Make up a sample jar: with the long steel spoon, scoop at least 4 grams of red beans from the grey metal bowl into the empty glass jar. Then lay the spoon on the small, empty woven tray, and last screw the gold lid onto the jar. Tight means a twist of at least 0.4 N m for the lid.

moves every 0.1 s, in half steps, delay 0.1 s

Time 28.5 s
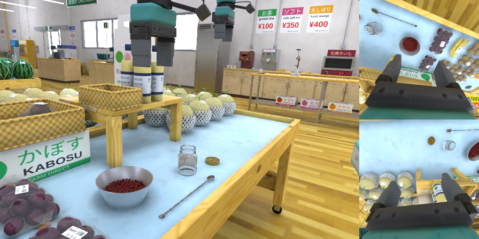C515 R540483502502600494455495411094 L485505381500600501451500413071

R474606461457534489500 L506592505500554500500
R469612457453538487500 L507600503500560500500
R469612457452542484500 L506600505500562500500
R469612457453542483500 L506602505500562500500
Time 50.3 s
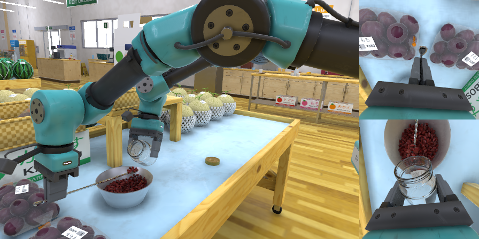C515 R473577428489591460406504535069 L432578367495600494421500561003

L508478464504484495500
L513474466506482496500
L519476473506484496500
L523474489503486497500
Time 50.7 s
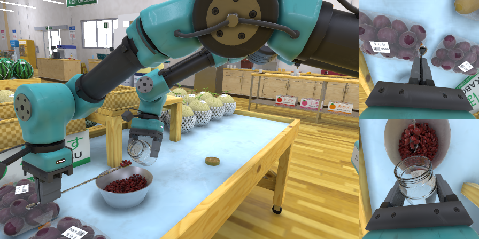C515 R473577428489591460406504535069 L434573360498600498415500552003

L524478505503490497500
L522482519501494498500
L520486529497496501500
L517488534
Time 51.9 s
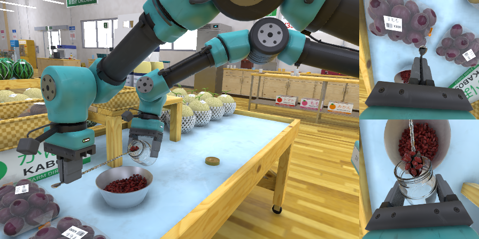C515 R473577428489591460406504535069 L442566368498600496410500544003

L504478511488502508500
L507460519483502512500
L509452519479502517500
L509446524478504523500
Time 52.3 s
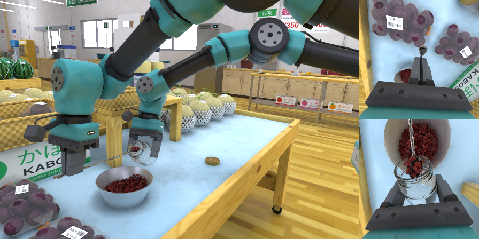C515 R473577428489591460406505535069 L443561370493599488411499545003

L509450524480506528500
L511450525481506531500
L513454524484508530500
L512458526488510530500
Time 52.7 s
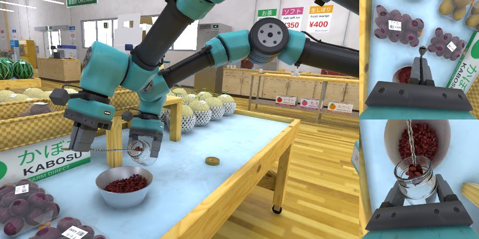C515 R473577428490591460406505535069 L445550375473592473413489549003

L510464522492512532500
L508470521496516533500
L507474519498518532500
L507474519499520530500
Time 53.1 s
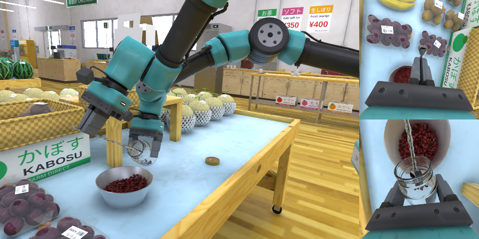C515 R473577428489591460406505535069 L447542380450581470423473558003

L509476519499520530500
L510476516498518528500
L508478510498514523500
L502478496499508513500
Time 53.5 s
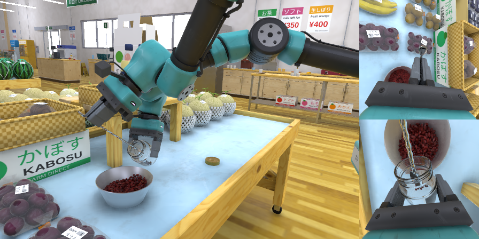C515 R473577428489591460406504535069 L449536384429567477439459568003

L493476481499500502500
L484474464497494492500
L478476452496488485500
L478484443496482480500
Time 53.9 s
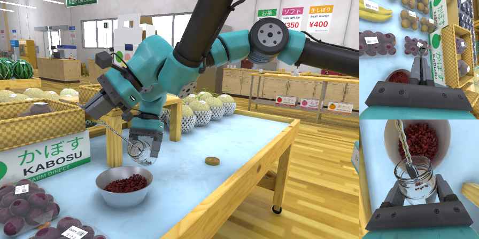C515 R473577428489591460406504535069 L448531380427564477441458569003

L481494445494478480500
L492510450491474481500
L506522459489470482500
L520532467491468482500
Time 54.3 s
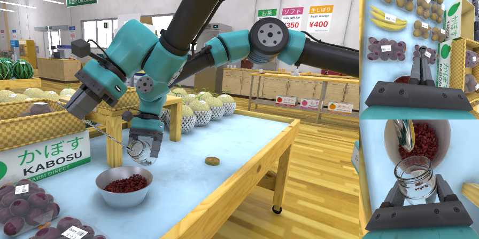C515 R473577428489591460406504535069 L444530369442573464426470560003

L527536475490468484500
L528534478489466486500
L527534479489466486500
L529534480490466484500
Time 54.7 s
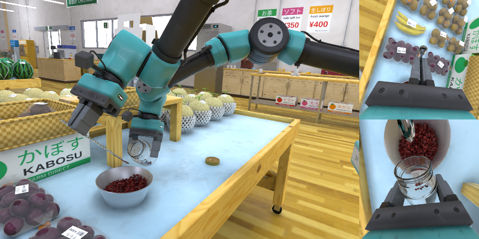C515 R473577428489591460406504535069 L449537362461575447411484542003

L527534484491468485500
L526534488491470487500
L520534490492474490500
L513538495494482493500
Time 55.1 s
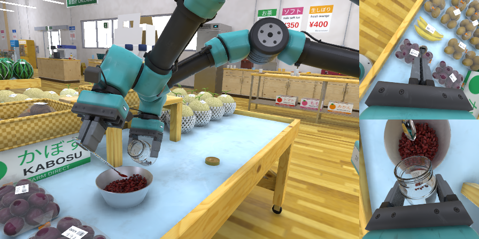C515 R473577428489591460406504535069 L455545359484574435402496520003

L508542497500490496500
L504540502
L502540505505500498500
L501538507509500500500
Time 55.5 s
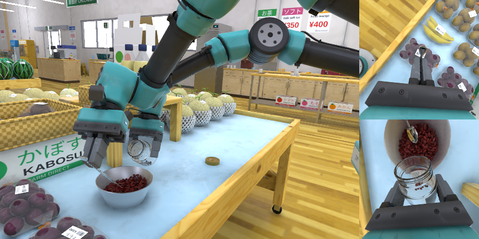C515 R473577428489591460406504535069 L457553358492574433401500511003

L499538506511500501500
L501536507512500499500
L501534507514500498500
L501534507517500497500
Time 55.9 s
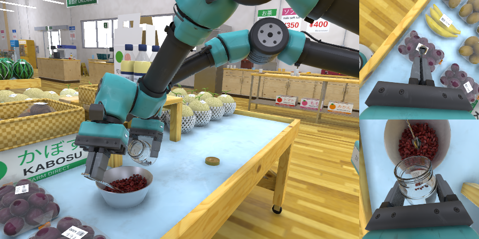C515 R473577428489591460406504535069 L457561360493579439401500511003

L503534508519500498500
L502532510519500498500
L501530507521500498500
L500528504521500498500
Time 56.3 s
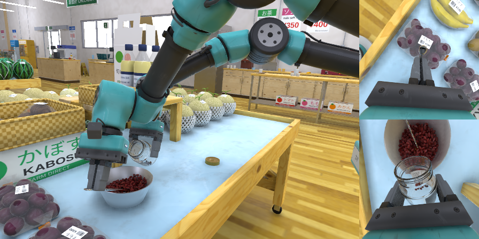C515 R473577428489591460406504535069 L458569361494586450401500511003

L499522502519500498500
L499520502519500498500
L499516502519500498500
L500514500519500498500
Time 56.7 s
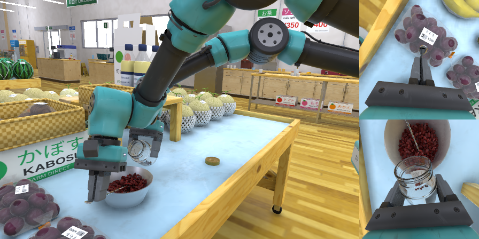C515 R473577428489591460406504535069 L458574362496593463401500511003

L500514500519500498500
L500514500516500499500
L502512501514500498500
L502510501514500498500
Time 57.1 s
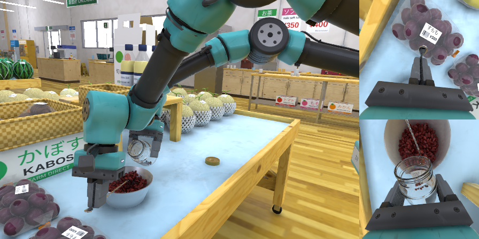C515 R473577428489591460406504535069 L457577362497597475401500511003

L500508500514500498500
L500504496512500499500
L500500491512500499500
L498498486510500498500
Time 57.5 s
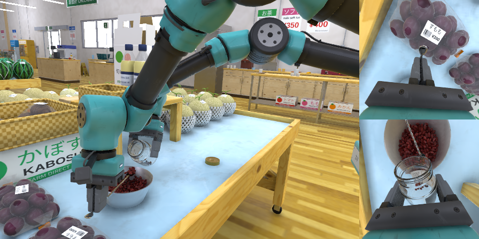C515 R473577428489591460406504535069 L458579362498599485401500512003

L496494480509500500500
L491490476507502499500
L488486474507506499500
L478484477507512499500
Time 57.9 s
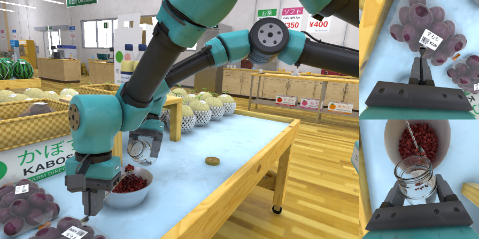C515 R473577428489591460406504535069 L457578358499600492401500512003

L467478480507516499500
L465474486508516497500
L468474494505516498500
L475476506504514500500
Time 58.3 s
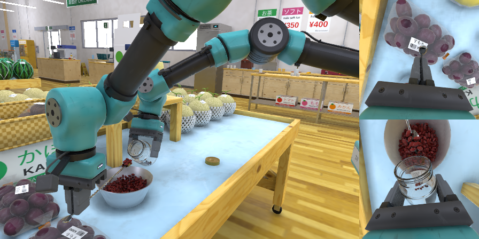C515 R473577428489591460406504535069 L451573354499600497403500523003

L484476519503512499500
L496480529500508500500
L506486534
L512488536497502501500
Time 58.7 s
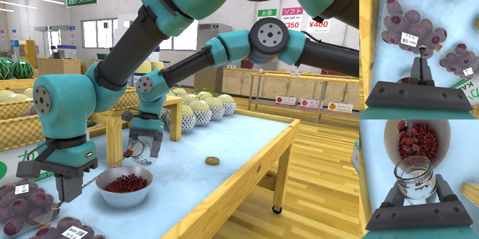C515 R473577428489591460406504535069 L447568357500600499405500531003

L514490533495500502500
L511492525495500502500
L508494517
L504496506
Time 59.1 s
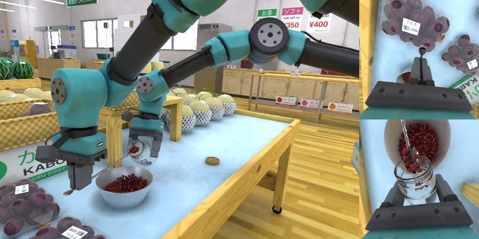C515 R473577428489591460406504535069 L449566364498600496405500532003

L501498503500500500500
hold
hold
hold
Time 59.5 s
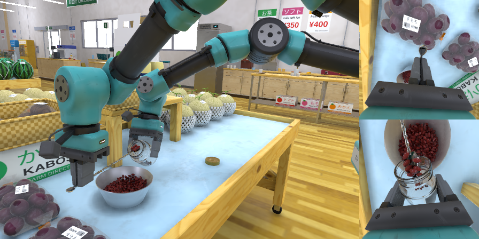C515 R473577428489591460406504535069 L450566365498600495405500532003

hold
L503490503495500502500
L505478509487500505500
L505460518480500510500
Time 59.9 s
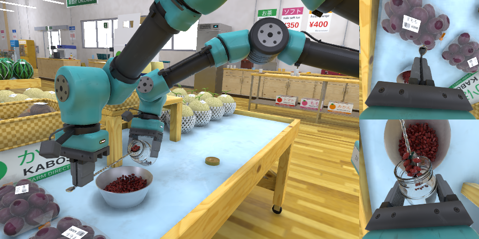C515 R473577428489591460406504535069 L450565365498600494405500532003

L507448523475502515500
L508444526475504521500
L508450526477506525500
L508452526478508527500
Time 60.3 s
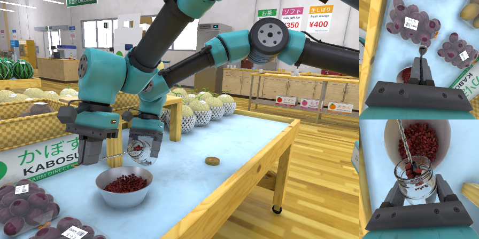C515 R473577428489591460406505535069 L452555369487596477406495534003

L508454526480508528500
L509458524484510530500
L507466523488514530500
L505470522492518532500
